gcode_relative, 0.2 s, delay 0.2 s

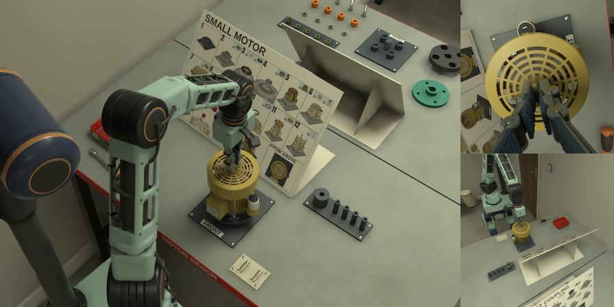R 463 139 224, 0 0 -100, -100 -7 0, 7. Base. Camera -235 -498 1458, 45 42 -78, 69 -72 1

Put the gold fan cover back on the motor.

G91 G1 X-0.4 Y-0.6 Z-8.5 A0.0 B0.0 C0.0 S0.0
